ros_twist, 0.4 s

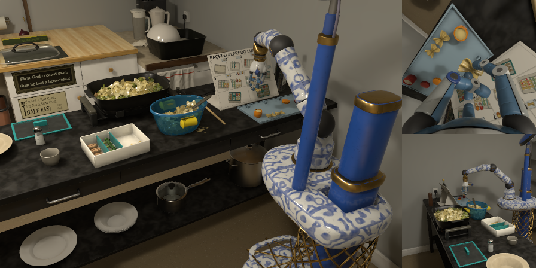R 610 -62 976, 0 0 -100, 92 40 0, 25, tips 0 29 102, 13 9 146, -15 7 147. Base. Camera -869 900 1690, 79 -35 -50, -39 -92 2

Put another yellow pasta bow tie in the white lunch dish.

twist: {linear: {x: -0.040, y: 0.074, z: 0.157}, angular: {x: 0.01, y: 0.00, z: 0.48}}
gripper: {position: 0.009}
thumb: {thumb_x: 0.000, thumb_y: 0.000, thumb_z: 0.000}
index: {index_x: 0.000, index_y: 0.000, index_z: 0.000}
middle: {middle_x: 0.000, middle_y: 0.000, middle_z: 0.000}
cmd_vel: {linear: {x: 0.000, y: 0.000}, angular: {z: 0.000}}
